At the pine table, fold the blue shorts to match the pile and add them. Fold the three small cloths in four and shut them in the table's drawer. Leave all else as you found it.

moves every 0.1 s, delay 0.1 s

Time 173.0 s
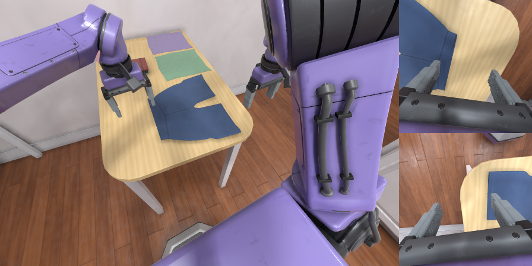C554 R554605360501600500412501452094e527513290 L452595341500600500412500452094e417541264 E472554

hold
E509498
E533494
E566489
E601483
E626479
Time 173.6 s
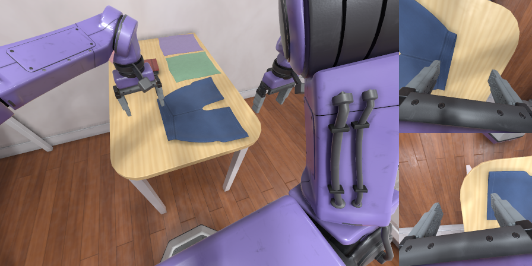C553 R566606354501600500408501461094e532513287 L463596345500600500408500461094e421542273 E478553

E639477
E635477
E616480
E584486
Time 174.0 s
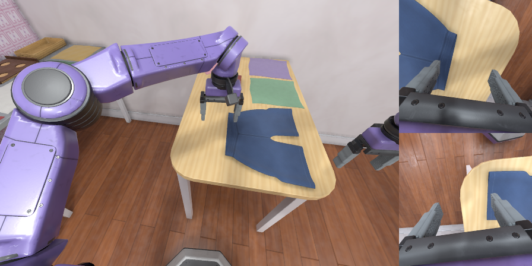C548 R619607304501600500401501513094e556515263 L526597348500600500401500513094e453543307 E508548

hold
hold
hold
hold
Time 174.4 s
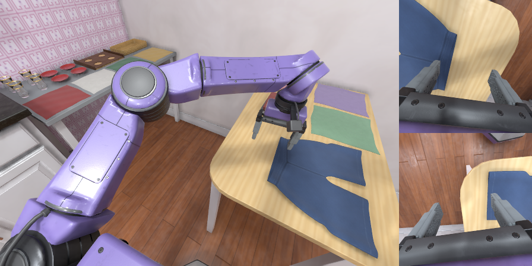C545 R635608268501600500408501540094e563516246 L558598336500600500409500541094e476544318 E525545

hold
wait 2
E495499
E479498
E454495
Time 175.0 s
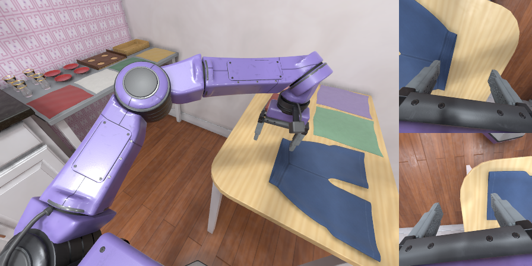C545 R635608268501600500408501540094e563516246 L558598336500600500409500541094e476544317 E525545

E423492
E392489
E365486
E344484
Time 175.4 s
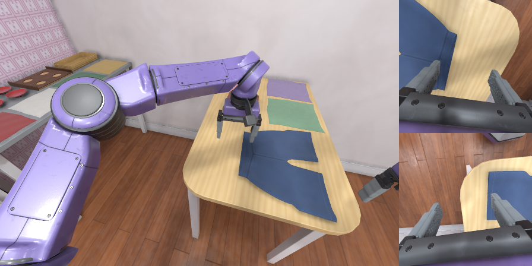C543 R617609307501600500401501510094e555516264 L522599348500600500401500511094e450545305 E507543

E331483
E325483
E328483
E338484
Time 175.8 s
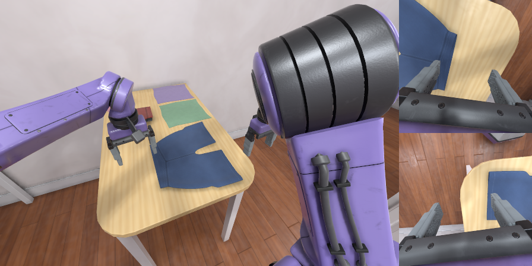C539 R542610362501600500417501445094e522518289 L443600334500600500416500445094e414546254 E467539

E356486
E380488
E410491
E444494
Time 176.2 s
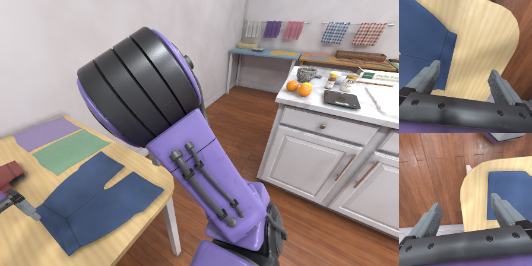C536 R462612361500600501462501408094e485519290 L395602282500600500461500408094e415548201 E433536

hold
hold
hold
hold
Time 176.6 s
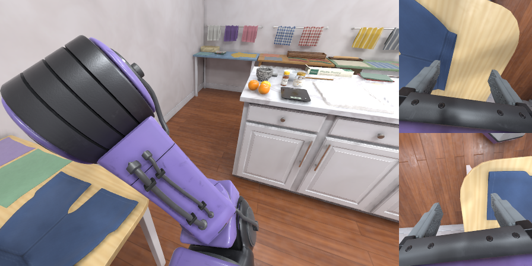C535 R444612354500600501475501403094e476519287 L388602267500600500475500403094e420548189 E425535

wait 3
E511503
E536509
E570516
E604524
E631530
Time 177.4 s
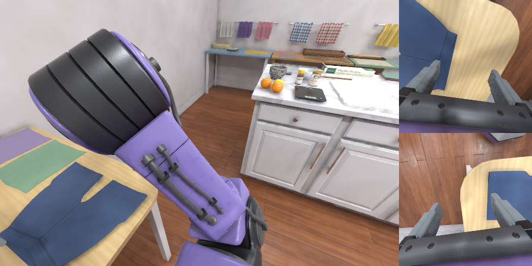C537 R457611360500600501465501406094e483519289 L393601279500600500465500407094e416547198 E431536

E647534
E651535
E642533
E621528
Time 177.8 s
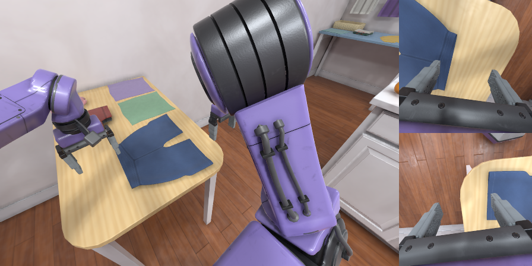C544 R534609365501600500421501439094e518516291 L436599330500600500420500440094e413545249 E463544

E589520
hold
hold
hold
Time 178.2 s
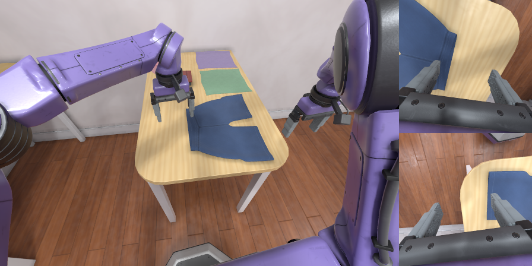C550 R587607340501600500402501478094e542514280 L484597350500600500402500479094e429543286 E488550

hold
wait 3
L500500499
R499500498 L499500497 B502500499
R499500496 L499500494 B505500497
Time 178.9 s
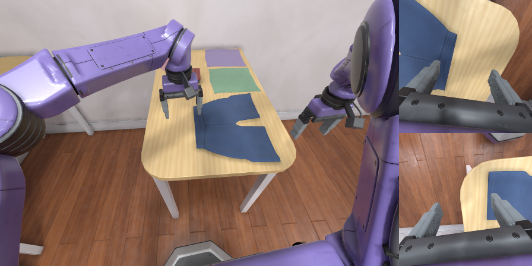C550 R590607337501600500402501481094e543514279 L488597350500600500402500482094e431543288 E490550

R499500493500499500500 L499500491500499500500 B508500494
R499500491 L499500488 B511500492
R499500488 L498500485 B513500490
R497500486500499500500 L497500482500499500500 B514500489
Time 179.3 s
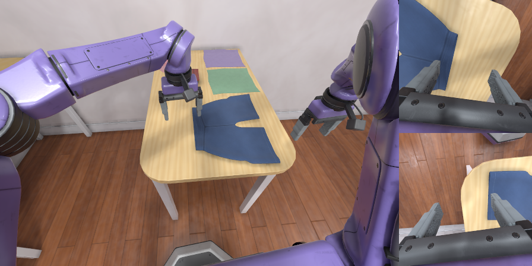C550 R590607336501600500402501481094e543513278 L487597348500600500402500481094e429542287 E490550

R496500486500498500500 L495500480500498500500 B515500489
R494499486 L494500479 B516500489
R494500488500497500500 L492500479500497500500 B516500489
R493500489 L492500480 B514500490
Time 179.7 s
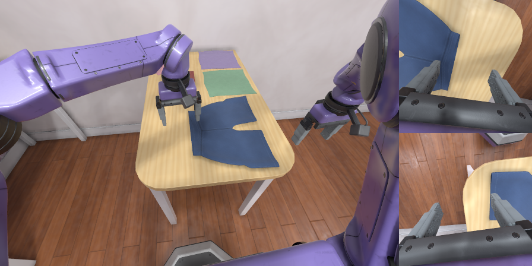C550 R589607331501600500402501479094e542512274 L486597342500600501402500479094e424540285 E490550

R494500491500497500500 L492499481499497500500 B512500491
R493499492 L493499483 B510500493
R494499495500498500500 L493499487500498500500 B508500494
R494500498500498500500 L494500492500498500500
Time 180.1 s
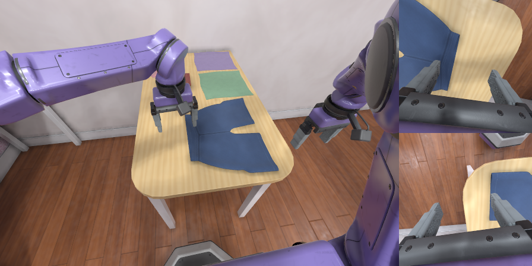C550 R587607328501600500403501476094e540512271 L484597335500600500403500477094e419539283 E490550

R494500500 L494500495
R495500501500498500500 L495500496
R495499502 L495499497500499500500
hold
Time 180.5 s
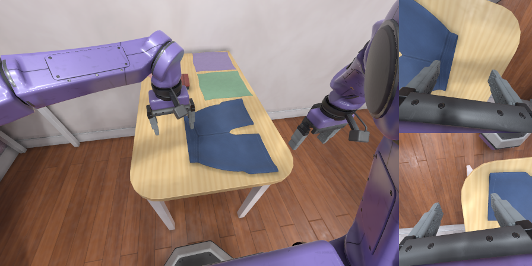C550 R585607328501600500403501474094e539512270 L482597333500600500403500475094e416539282 E490550

hold
hold
hold
hold
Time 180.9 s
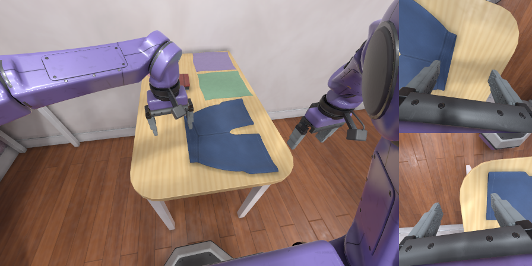C550 R585607328501600500404501474094e539512270 L481597333500600500403500474094e415539281 E490550

hold
R500501500e501496503 L500501500e499498501
Re501493505 Le499495502
Re502488508 Le498492503
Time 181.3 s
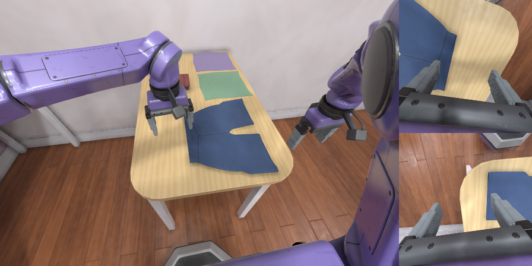C550 R585607328501600500404501474094e539512270 L481597333500600500403500474094e415539281 E490550

Re503485510 Le498490504
Re504482511 L500501500e497489505
Re505480513 Le497487505
Re505479515 Le497486506
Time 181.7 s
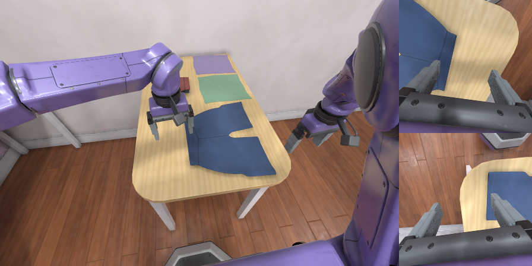C550 R585613328501600500404501474094e540513273 L481603333500600500403500474094e415542282 E490550

Re506478516 Le498485506
Re506478517 Le498484506
Re507478516 Le498484506
Re507480516 L500500500e499485505
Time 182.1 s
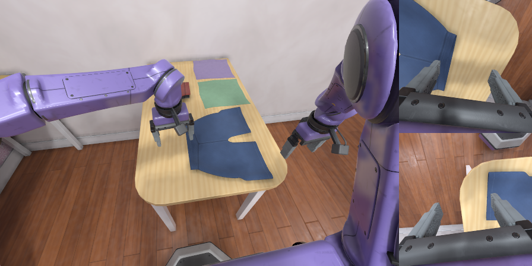C550 R585622328501600500404501474094e541515278 L481612333500600500403500474094e414546284 E490550

Re507482514 Le499487505
Re506484512 Le499489504
R500499500e505487510 L500499499e499490503
Re504490507 Le499493502
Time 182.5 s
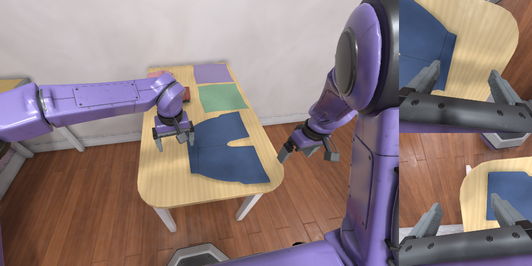C550 R585629328501600500404501474094e544517283 L481619333500600500403500474094e414549286 E490550

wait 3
L500499500
hold
hold
R500499499 L499499499 B501500499
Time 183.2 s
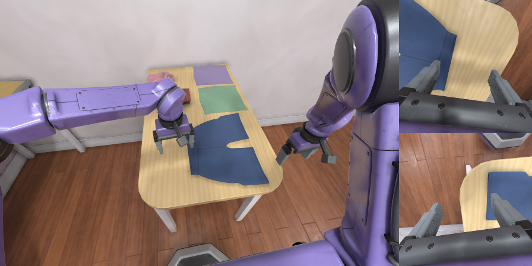C550 R585631328501600500404501473094e545517285 L481621333500600500403500474094e413550286 E490550

R499499497 L499499496 B503500497
R499500494 L499500492 B507500495
R499500491500499500500 L499500488500499500500 B511500492
R499500489 L499500485 B513500490
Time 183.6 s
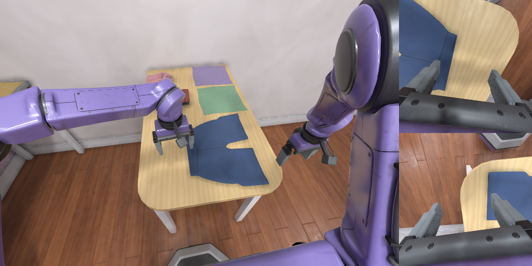C550 R584631328501600500404501474094e545517284 L481621332500600500403500474094e413550286 E490550

R499500488 L498500484 B513500489
R498500487500499500500 L498500483500499500500 B513500490
R496499489500498500500 L497499484500498500500 B511500492
R495499493 L495500487 B508500494
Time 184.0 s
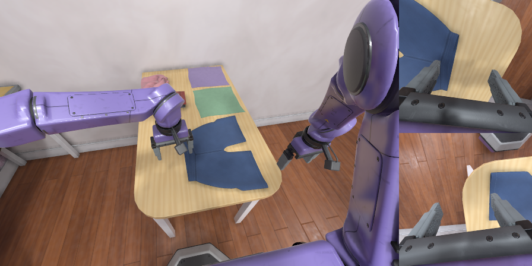C550 R584631323501600500404501472094e545515281 L481621326500600501404500473094e410549284 E490550

R494499498500498500500 L494500491500498500500 B504500497
R495500500 L494500494500498500500
R495500502500498500500 L495499496
R496500502 L496499498
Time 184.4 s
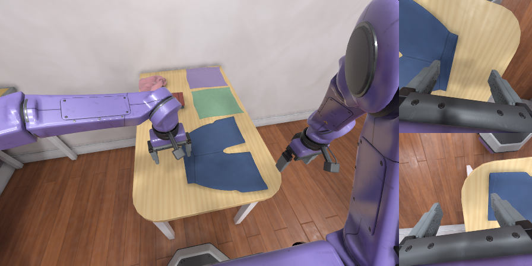C550 R582631323501600500404501471094e544515280 L479621324500600501404500471094e408549283 E490550

hold
R498500502 L498500500
R500500501 L499500500
L500500500
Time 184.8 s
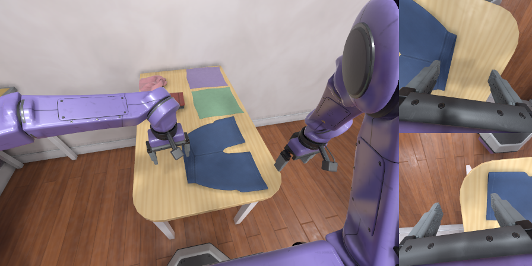C550 R581631323501600500405501469094e544515280 L478621323500600500404500470094e407548282 E490550

hold
hold
R498501499500497500500 L501501499500497500500
R496502498500493500494 L503503499500493500494
R494503496500487500500 L505506498500487500500
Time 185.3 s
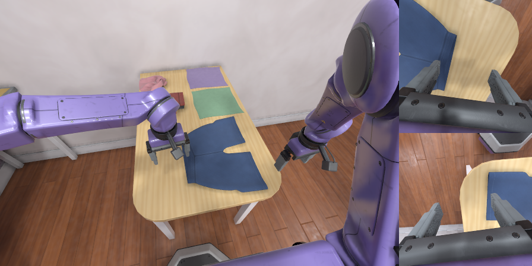C550 R581632323501600500405501468094e544515280 L478621323500600500405500469093e407549282 E490550

R492504495500482500495 L508508497500482500496
R491505494500479500500 L509510497500479500500
R490505494500478500496 L509510497500478500496
R490505494500478500500 L509511497500478500500
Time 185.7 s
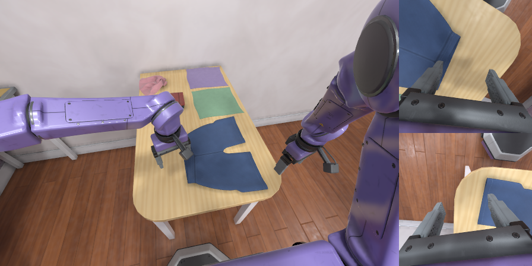C550 R579633322501600500413501451079e545514279 L480624323500600500412500452080e408550284 E490550

R489505494500478500496 L509510497500478500495
R489505494500478500500 L510511497500478500500
R490505494500478500496e504497497 L510510497500477500496
R490505494500478500500e504498497 L510510497500477500500
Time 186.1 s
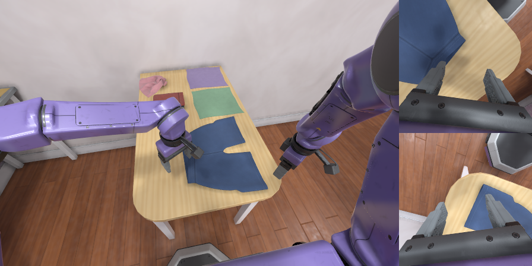C550 R576634320501600500427501431071e547512278 L483628322500600500427500432071e410552286 E490550

R490505494500478500496e505498498 L509510497500477500496
R490505494500478500500e506498497 L509510497500478500500
R490505494500478501496e507498498 L509510497500478499496
R490505494500478501500e507498498 L510510497501478499500
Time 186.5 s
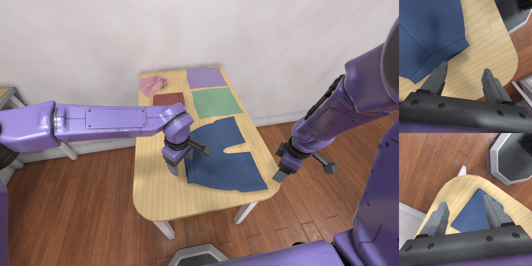C550 R572636318501600500446501416063e549512277 L486631321500600500446500416063e412554288 E490550

R490505494500478500495e507498498 L510511497501478500496
R489505494500478500500e507498498 L510511497500478500500
R490505494500478500496 L509511497500478500496
R490505494500478500500 L509510497500478500500
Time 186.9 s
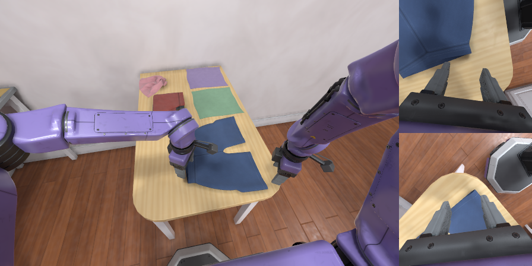C550 R569638316500600500469501405054e551511276 L489634320500600500468500405055e415556289 E490550

R490505494500478500496 L509510497500478500495
R490505494500478500500 L510510497500478500500
R490505494500478500496 L510510497500478500496
R490505494500478500500 L510511497500478500500
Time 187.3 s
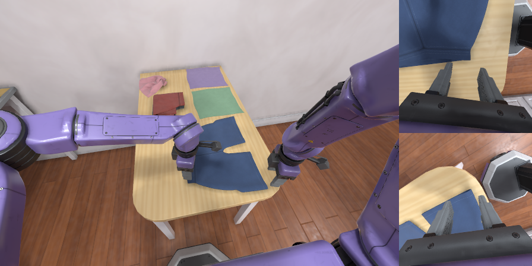C550 R566639314500600500492500400046e553511276 L492637319500600500492500400046e417558291 E490550

R490505494500478500500 L509510497500478500500
R491504495500481500500 L508509497500481500500
R493503496500485500500 L506507498500485500500
R496502498500491500500 L504504498500491500500
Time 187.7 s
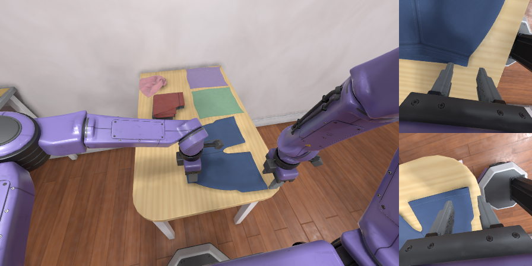C550 R563641312500600500516500401046e555511276 L495641318500600500515500401046e419561292 E490550

R498501499500495501497 L502502499500495500497
L501500500500498499497
L500500500
hold
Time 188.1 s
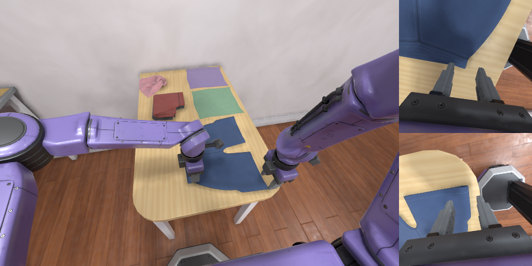C550 R562641312500600500522500402043e556511277 L496641318500600500521500402043e420562293 E490550

hold
hold
hold
R498500509 L499501505
R495501520 L497501512
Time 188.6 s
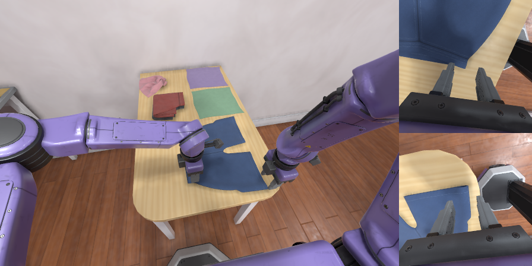C550 R562641312500600500522500402043e556511277 L496641318500600500522500402043e420562293 E490550

R492502537e488511520 L495502521
R490503549500500499497e486515526 L493503529
R489503558500499499497e486519530 L492504533
R488503561e489521531 L491504535501501500497
